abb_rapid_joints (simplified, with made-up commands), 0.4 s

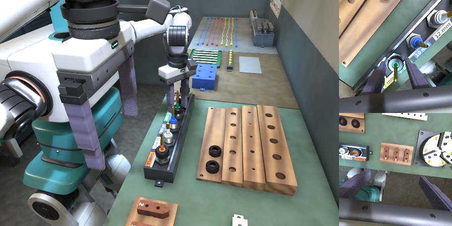R joints 140 57 -95 113 -48 112 -117, 307 -256 328, 0 0 -100, 0 -100 0, 128. L joints 96 52 -86 134 -82 94 -135, 315 181 102, 0 0 -100, -61 -79 0, 50. Torso joints 343. Base. Camera 479 -535 581, -22 79 -57, 97 25 -2
T_ROB_R: MoveAbsJ [140.5,57.3,-95.1,112.7,-48.5,112.5,-117.3], v10, fine, tool0;
T_ROB_R: g_MoveTo 128.0;
T_ROB_L: MoveAbsJ [95.7,52.3,-86.3,134.0,-81.7,93.5,-135.3], v10, fine, tool0;
T_ROB_L: g_MoveTo 50.2;
Set_torso [343.4];
Set_base [0.0,0.0,0.0];

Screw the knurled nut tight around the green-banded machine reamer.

T_ROB_R: MoveAbsJ [140.5,57.3,-95.0,112.5,-48.4,112.6,-117.3], v10, fine, tool0;
T_ROB_L: MoveAbsJ [98.5,52.8,-89.0,134.4,-81.2,91.7,-84.3], v30, fine, tool0;
Set_torso [342.4];
